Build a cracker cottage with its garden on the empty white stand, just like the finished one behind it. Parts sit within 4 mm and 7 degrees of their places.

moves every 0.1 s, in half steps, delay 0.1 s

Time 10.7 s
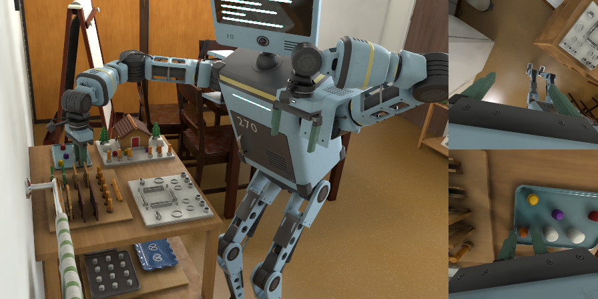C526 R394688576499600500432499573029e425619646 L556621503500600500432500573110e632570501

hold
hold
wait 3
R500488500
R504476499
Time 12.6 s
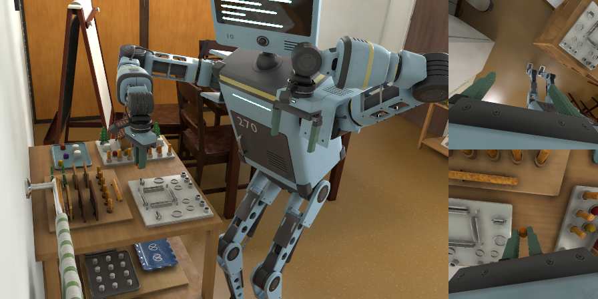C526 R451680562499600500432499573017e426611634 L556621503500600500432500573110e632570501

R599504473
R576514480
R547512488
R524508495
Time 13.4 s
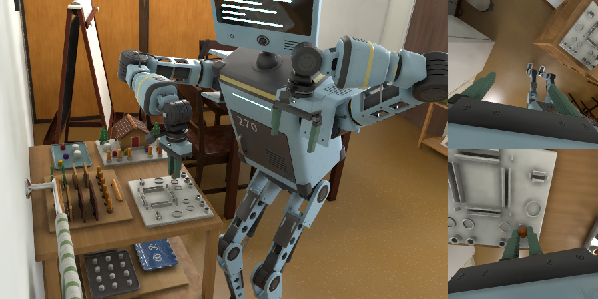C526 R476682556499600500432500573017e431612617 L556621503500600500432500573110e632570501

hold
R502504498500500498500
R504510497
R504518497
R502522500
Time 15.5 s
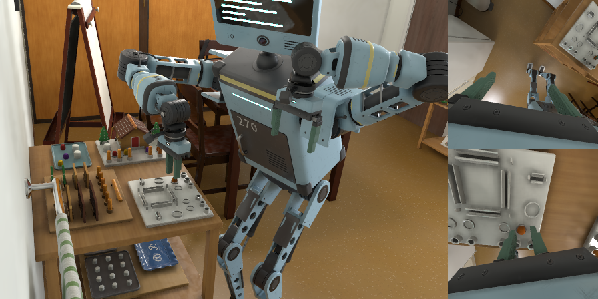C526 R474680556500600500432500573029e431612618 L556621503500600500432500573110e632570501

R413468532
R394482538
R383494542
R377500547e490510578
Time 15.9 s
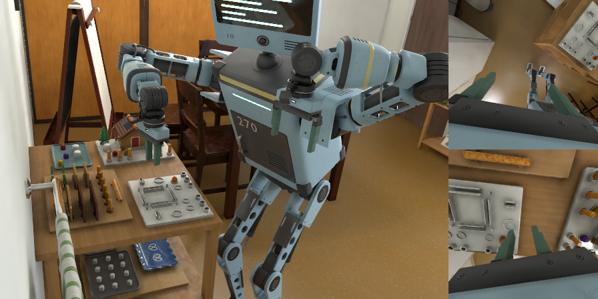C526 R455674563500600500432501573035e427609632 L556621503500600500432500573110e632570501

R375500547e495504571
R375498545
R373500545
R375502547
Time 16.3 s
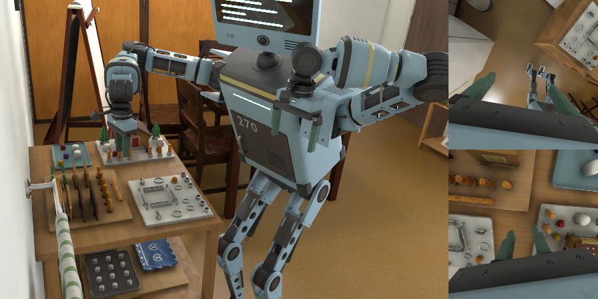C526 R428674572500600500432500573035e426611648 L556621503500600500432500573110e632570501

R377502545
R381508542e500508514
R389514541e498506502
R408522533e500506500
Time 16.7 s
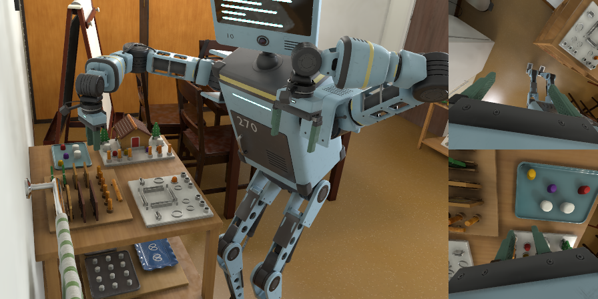C526 R401676582500600500432500574035e426614655 L556621503500600500432500573110e632570501

R432528523e497512490
R459526514500500500500
R479518507
R492506501
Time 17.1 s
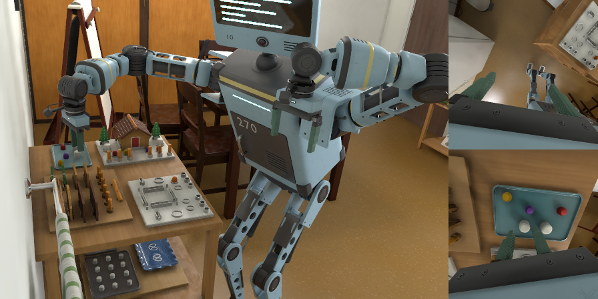C526 R388681587500600500432500574035e425616654 L556621503500600500432500573110e632570501

hold
hold
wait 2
R500504500
R502510500
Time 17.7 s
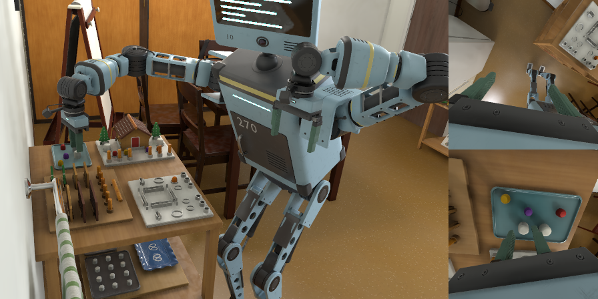C526 R388681587500600500432500574035e425617654 L556621503500600500432500573110e632570501

R502522500
R500530500500500502500
R500526500
R500514500
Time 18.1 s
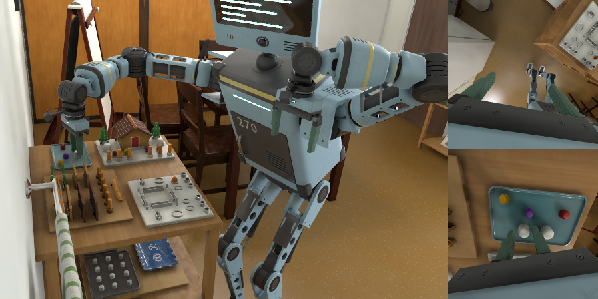C526 R388685587499600500432499574035e425618654 L556621503500600500432500573110e632570501

R500504498
hold
R500500500
R500500502500502500497
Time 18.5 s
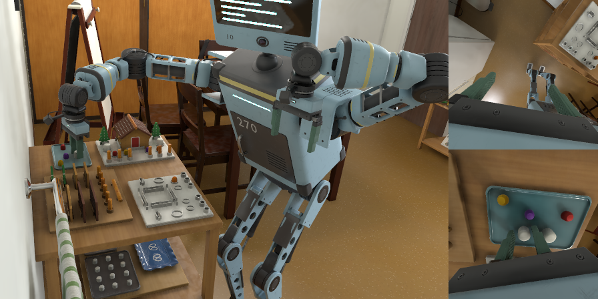C526 R388687587499600500432499573035e425619654 L556621503500600500432500573110e632570501

hold
R500500500500500500496
hold
R500500500500500500497
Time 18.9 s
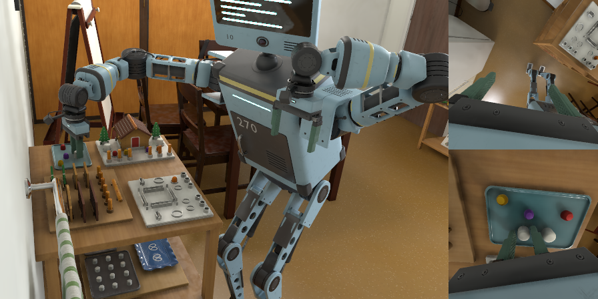C526 R388687587499600500433499574030e425619654 L556621503500600500432500573110e632570501

R500500500
R500500500500500500497
hold
R500500500500500500497
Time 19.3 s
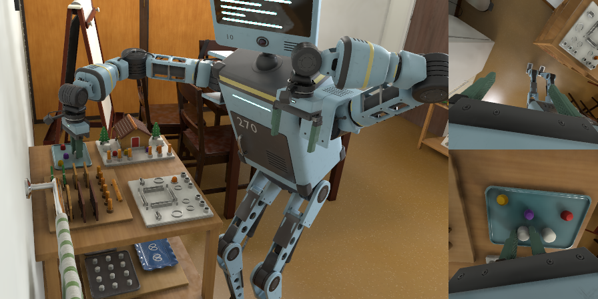C526 R388687587499600500433499574024e425619654 L556621503500600500432500573110e632570501

hold
hold
hold
R500490500
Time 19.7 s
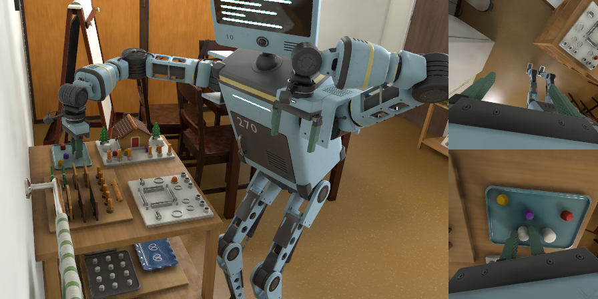C526 R388687587499600500433499574022e425619654 L556621503500600500432500573110e632570501

R504478497
R515462488
R527456476
R549462459e500480482
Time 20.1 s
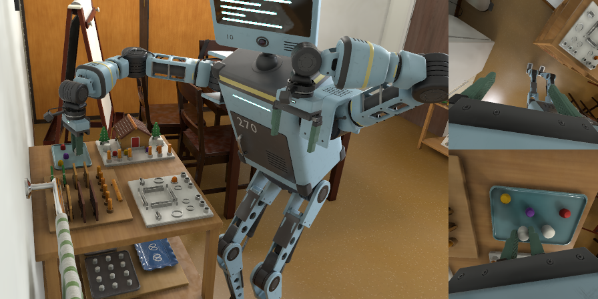C526 R389683586499600500433499574022e425617654 L556621503500600500432500573110e632570501

R571474442e500480474
R589486429e501482462
R598494420
R602502416
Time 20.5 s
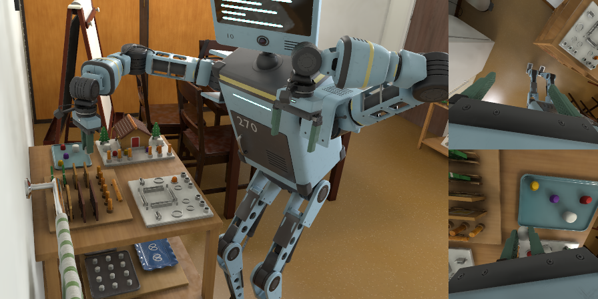C526 R403676575499600500433499574022e425613649 L556621503500600500432500573110e632569501

R604502415
R604500415e509492420
R606500415e515488415
R604500417e521492412
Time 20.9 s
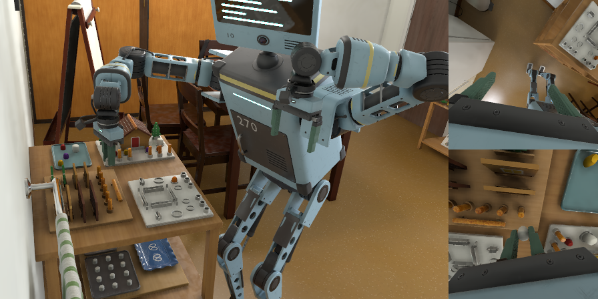C526 R426677556499600500433499574022e426612633 L556621503500600500432500573110e632570501

R604498415e528494407
R604500415e536496404
R606500415
R606498415500498500500
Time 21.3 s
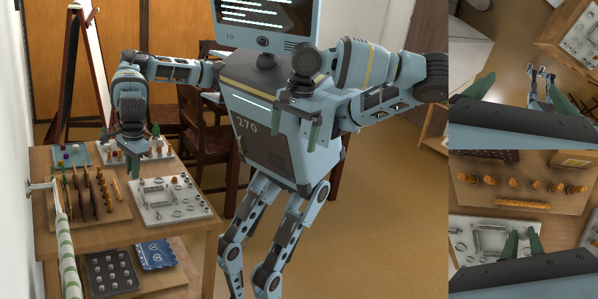C526 R448677539499600500433499574022e432611614 L556621503500600500432500573110e632570501

R604502417
R600502420500500498500e565500413
R593502425
R577510439
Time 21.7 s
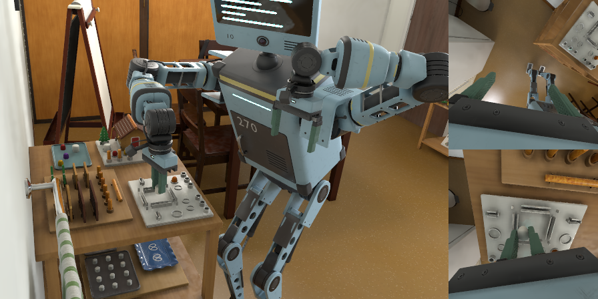C526 R470677521499600501432499574022e445612593 L556621503500600500432500573110e632570501

R558518454
R534516471
R516512486
R505506495
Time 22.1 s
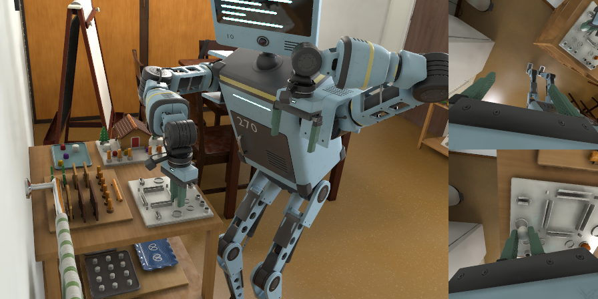C526 R484680511500600501432499574022e456615582 L556621503500600500432500573110e632570501

hold
hold
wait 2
R494504499
R489510495498500500500
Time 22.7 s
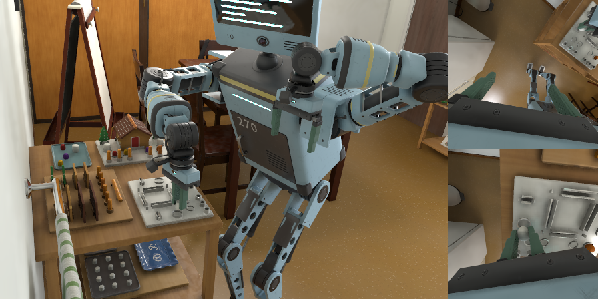C526 R484680510500600500432500574022e456615581 L556621503500600500432500573110e632570501

R492520497
R498526498
R500522500
R500510500
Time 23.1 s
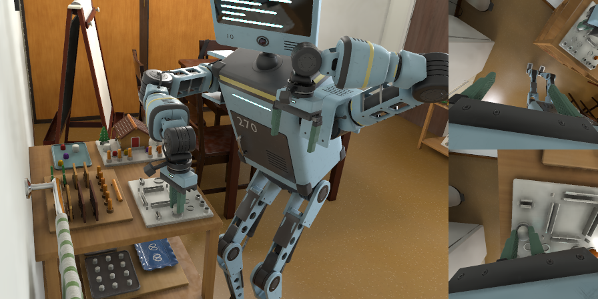C526 R483684509500600499432500574022e456618581 L556621503500600500432500573110e632570501

R500504500
hold
hold
hold
R500502500500500500513
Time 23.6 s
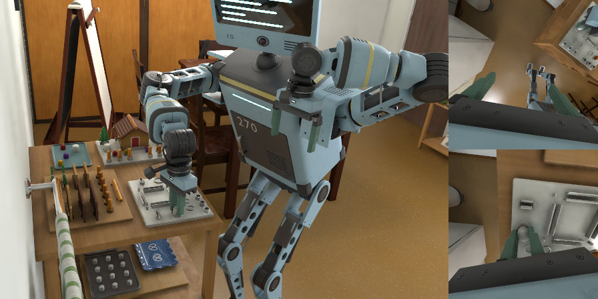C526 R483685509500600499432500574022e456618581 L556621503500600500432500573110e632570501

hold
hold
hold
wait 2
R500488500
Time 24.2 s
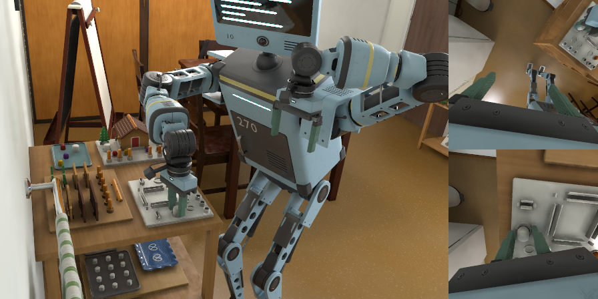C526 R483686509500600499432500574035e456619581 L556621503500600500432500573110e632570501

R498474502
R491452507e493470507
R480434513500500500497e486458516
R455430526500500500496e469456537
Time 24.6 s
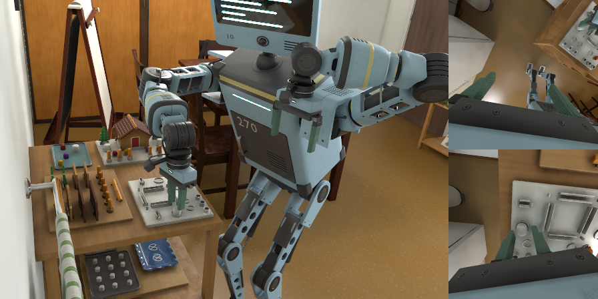C526 R482678510499600499432500574034e455615582 L556621503500600500432500573110e632570501

R431442542
R408462555500500500497
R395482563
R386494568e442496578
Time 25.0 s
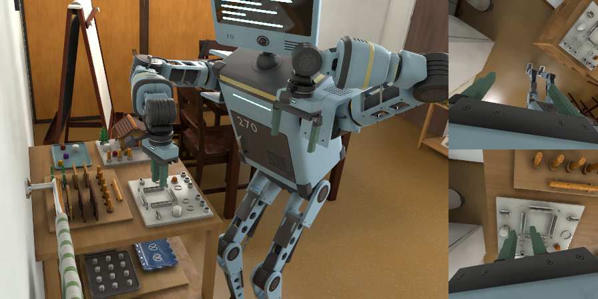C526 R466668520499600499432500574028e446608592 L556621503500600500432500573110e632570501

R384498570e448494582
R384500570
R384500570502500500500
R384500570
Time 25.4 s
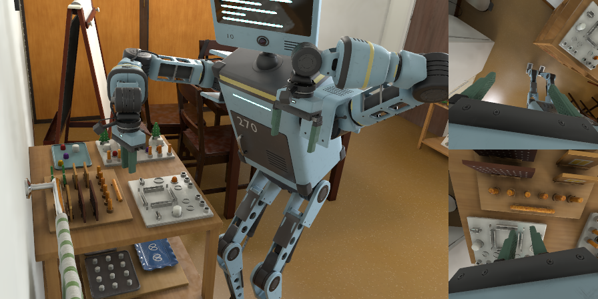C526 R441667534499600499432500574028e435608610 L556621503500600500432500573110e632570501

R384500568e475506568
R384502570e480504561
R384502570e485502552
R384506570
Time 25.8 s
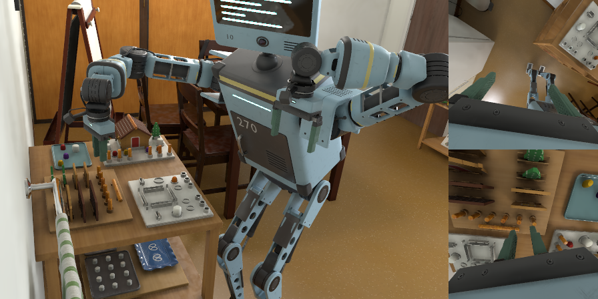C526 R416667549500600500432500574028e429610624 L556621503500600500432500573110e632570501

R386516568
R390536565
R397552560500500500500
R414562552e496530503
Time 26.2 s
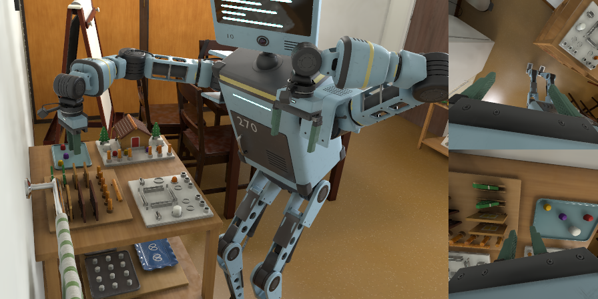C526 R392672564500600500432500574028e426614633 L556621503500600500432500573110e632570501

R437558539e500522498
R462538521e499518494
R481520511
R492508503
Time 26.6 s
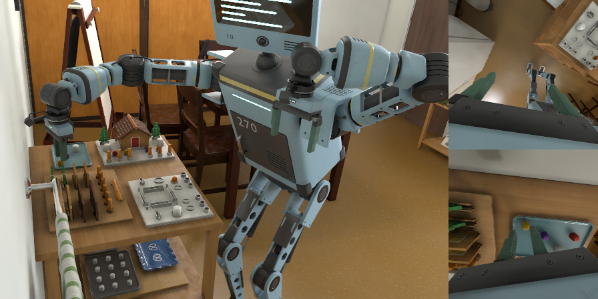C526 R379683571500600500432500573028e426619632 L556621503500600500432500573110e632570501

hold
hold
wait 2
R498504500500502500500
R496510501
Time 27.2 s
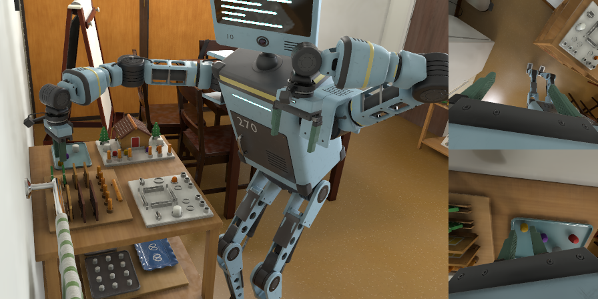C526 R379683571499600500432499573028e426620632 L556621503500600500432500573110e632570501

R498520500
R500526500
R500518500
hold
